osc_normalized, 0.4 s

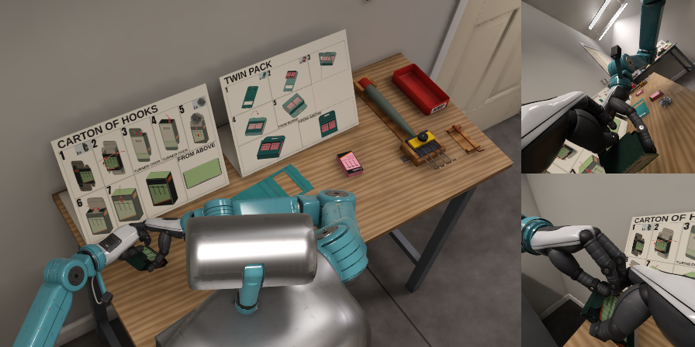R 423 -24 124, -9 71 -70, 99 14 1, 58, tips 14 11 124, 21 83 125, 4 84 126. L 427 -32 165, 9 -56 -83, -17 81 -56, 5, tips 15 -38 123, 21 -58 126, 4 -58 125. Base. Camera -318 417 1567, 42 -45 -79, -65 -76 9

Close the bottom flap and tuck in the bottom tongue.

[0.000, 0.000, 0.000, 0.000, 0.000, 0.000, 0.10, 0.000, 0.000, 0.000, 0.000, 0.000, 0.000, 0.000, 0.000, 0.000, -0.011, 0.074, 0.114, 0.000, 0.000, 0.000, 0.71, 0.000, 0.008, 0.001, 0.000, 0.000, 0.000, 0.000, 0.000, 0.000, 0.000, 0.000, 0.000]
